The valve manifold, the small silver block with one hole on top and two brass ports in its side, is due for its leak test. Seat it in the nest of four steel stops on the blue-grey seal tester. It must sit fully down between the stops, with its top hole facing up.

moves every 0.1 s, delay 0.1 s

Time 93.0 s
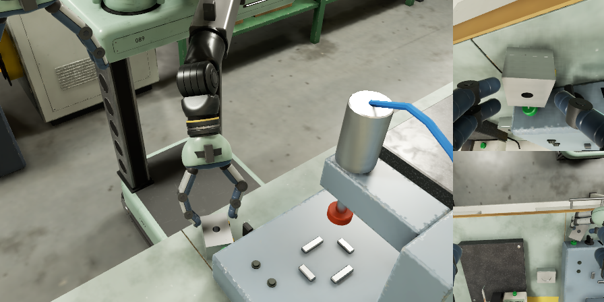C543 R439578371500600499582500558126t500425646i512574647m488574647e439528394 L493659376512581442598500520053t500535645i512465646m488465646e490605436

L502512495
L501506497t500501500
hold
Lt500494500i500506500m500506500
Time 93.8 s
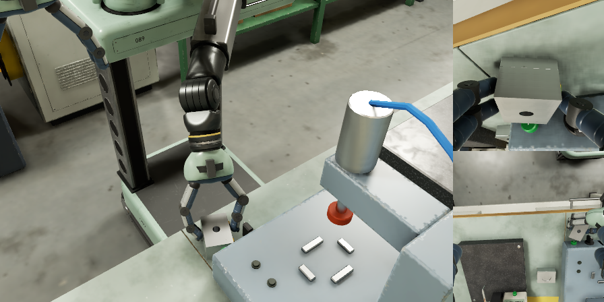C543 R439578371500600499582500558126t500425646i512574647m488574647e439528394 L493665374512581442598500520050t500533645i512466646m488466646e490610433

Lt500489498i500509499m500509499
Lt500475492i500520495m500520495
Lt500465485i500529491m500529491
Li500528491
Lt500465484i500530490m500530490
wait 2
L500488505500502499500
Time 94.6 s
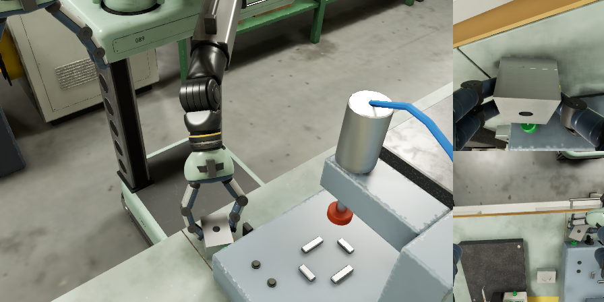C543 R439578371500600499582500558126t500425646i512574647m488574647e439528394 L493665374512581442598500520043t500529645i512468646m488468646e490610434

L499476509500505499500
L499462513500514500500
L502454515500524500500
L515452511500532500500
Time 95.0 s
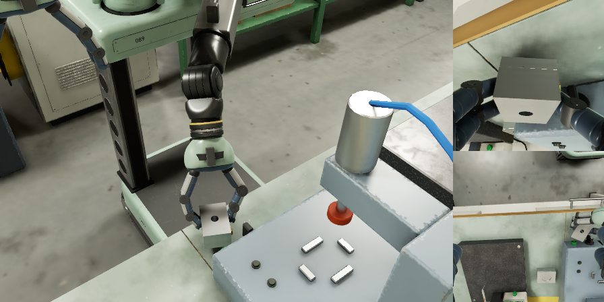C543 R439578371500600499582500558126t500425646i512574647m488574647e439528394 L493658377507581442599500512043t500529645i512468646m488468646e491605436

L530453503500535500500
L544460494500536501500
L553468486499535501500
L558480480499534501500
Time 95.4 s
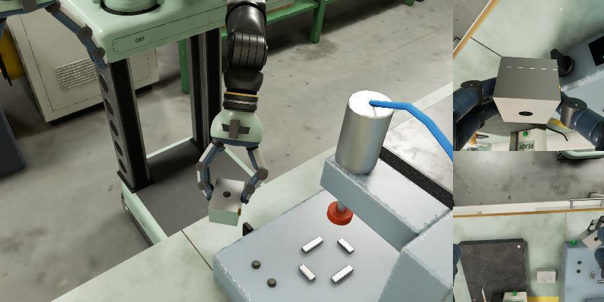C543 R439578371500600499582500558126t500425646i512574647m488574647e439528394 L501644378485582444597500474043t500529645i512468646m488468646e507593438

L561489477499532500500
L559496477499529500500
L553500480499525500500
L543505484499519500500
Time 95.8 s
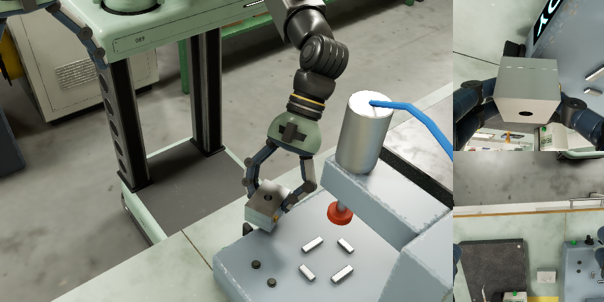C543 R439578371500600499582500558126t500425646i512574647m488574647e439528394 L519641371466581452582500443043t500529645i512468646m488468646e532590427

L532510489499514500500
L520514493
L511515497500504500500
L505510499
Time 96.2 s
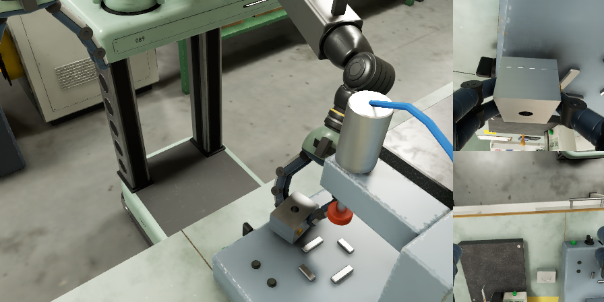C543 R439578371500600499582500558126t500425646i512574647m488574647e439528394 L529645368459581458572500431043t500529645i512468646m488468646e547593418

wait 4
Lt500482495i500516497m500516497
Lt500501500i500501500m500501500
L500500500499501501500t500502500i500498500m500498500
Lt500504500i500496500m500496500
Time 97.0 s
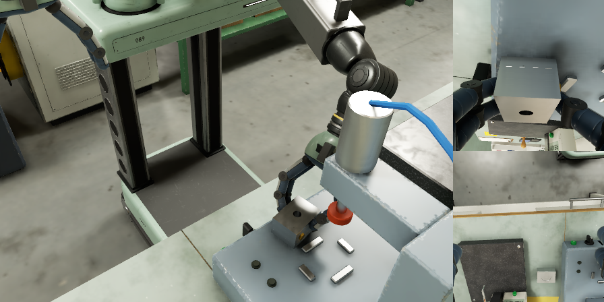C543 R439578371500600499582501558126t500425646i512574647m488574647e439528394 L530647368459581458572500430045t500530645i512468647m488468646e548595417

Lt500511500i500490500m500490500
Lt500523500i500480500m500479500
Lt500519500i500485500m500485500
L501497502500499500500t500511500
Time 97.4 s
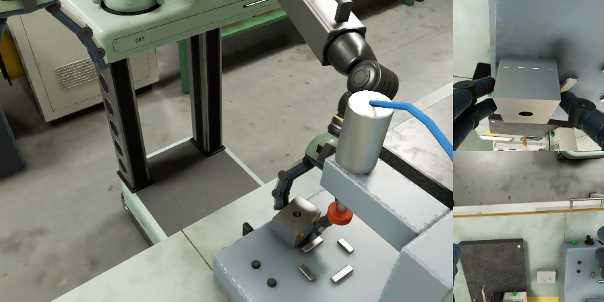C543 R439578371500600499582500558126t500425646i512574647m488574647e439528394 L530647367458580458571500430066t500542645i512458647m488458647e549596417

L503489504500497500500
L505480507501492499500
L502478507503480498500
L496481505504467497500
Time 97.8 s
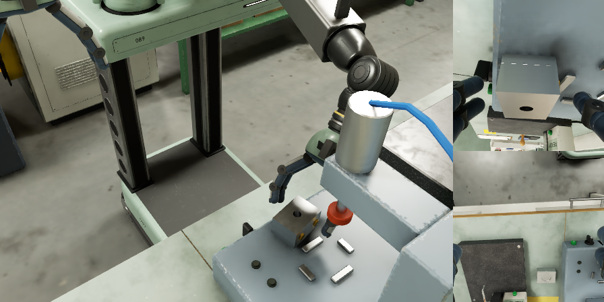C543 R439578371500600499582501558126t500425646i512574647m488574647e439528394 L531645368460580457573500432086t500552645i512449647m488449647e549593419

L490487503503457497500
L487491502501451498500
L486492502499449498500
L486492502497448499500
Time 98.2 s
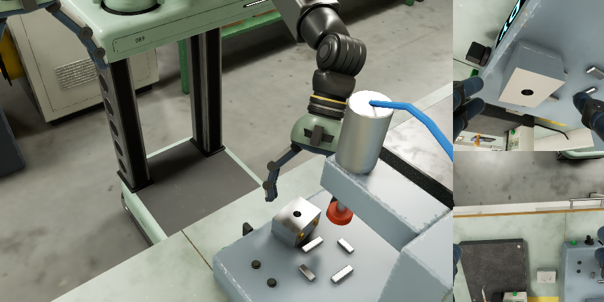C543 R439578371500600499582501558126t500425646i512574647m488574647e439528394 L529640369482584448594500467086t500553645i512449647m488449647e535588426

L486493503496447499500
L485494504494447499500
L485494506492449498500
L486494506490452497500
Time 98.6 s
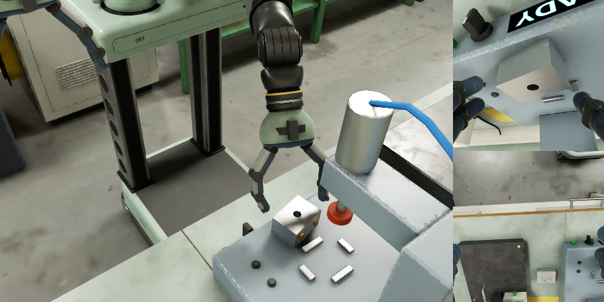C543 R439578371500600499582501558126t500425646i512574647m488574647e439528394 L525639370515582445597498524086t500553645i512449647m488449647e515587429

L490496505491460496500
L494498503492469496500
L498500502495481497500
L500500501497490499500
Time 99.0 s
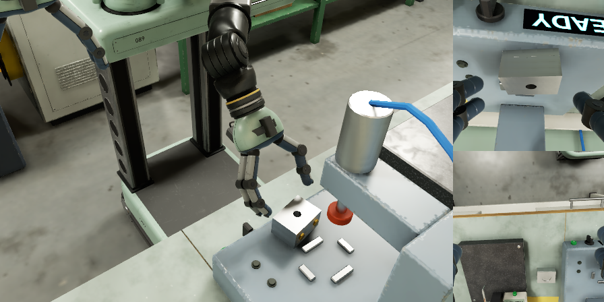C543 R439578371500600499582501558126t500425646i512574647m488574647e439528394 L522637371543576451576499565086t500553645i512449647m488449647e498589426

L500500501
hold
hold
hold
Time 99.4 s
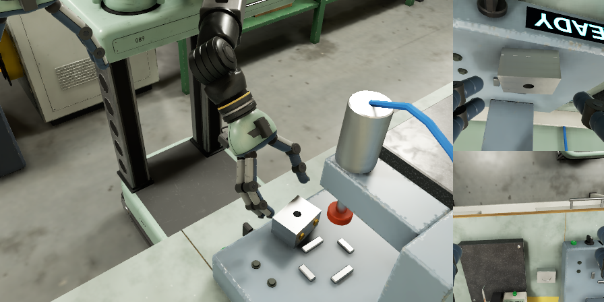C543 R439578371500600499582500558126t500425646i512574647m488574647e439528394 L522638372548574453570500572086t500553645i512449647m488449647e495591425

L505506497
L509512494500499500500
L512519491
L512521490
L511520491
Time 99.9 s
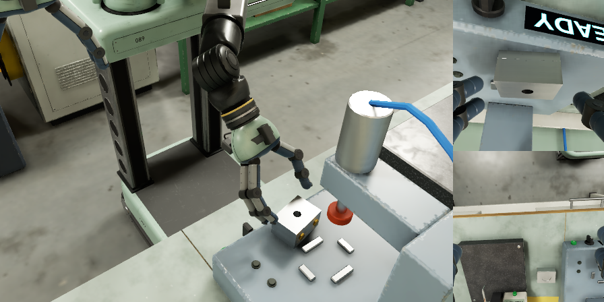C543 R439578371500600499582500558126t500425646i512574647m488574647e439528394 L524641370548574454569500572086t500553645i512449647m488449647e497593423

L509516493
L506510496
hold
hold
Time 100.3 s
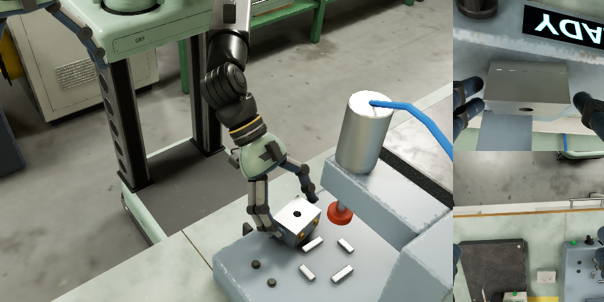C543 R439578371500600499582500558126t500425646i512574647m488574647e439528394 L527647368549574454569500572086t500553645i512449647m488449647e499598421

L501500500t500492500i500506500m500506500
Lt500486500i500512500m500512500
Li500512500m500512500
Lt500493500i500510500m500510500
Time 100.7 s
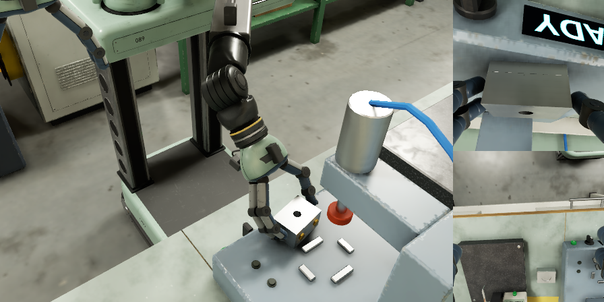C543 R439578371500600499582500558126t500425646i512574647m488574647e439528394 L527647367548574454569500572075t500546645i512454647m488454647e499599420

Lt500507500i500501500m500501500
Lt500493499i500510499m500510499
Lt500476496i500520497m500520497
Lt500465491i500528494m500528494
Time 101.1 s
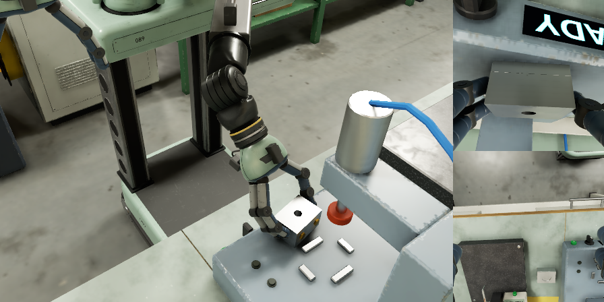C543 R439578371500600499582500558126t500425646i512574647m488574647e439528394 L527647367548574454569500572068t500544645i512459647m488459647e499599420

hold
Lt500462489i500532492m500533492
hold
Lt500463489
Lm500532492
hold
Lt500464490i500531493m500531493
L500494500500501500500
L500487498500502500500
L504481491500506500500
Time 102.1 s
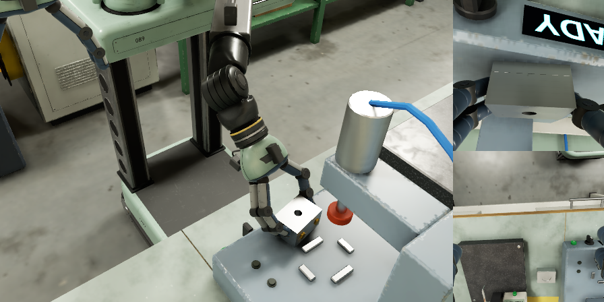C543 R439578371500600499582500558126t500425646i512574647m488574647e439528394 L527647367548574454569500572063t500542645i512461647m488461647e500599421

L512480479500510500500
L519483470500512500500
L525488466500511500500
L525493469500508500500
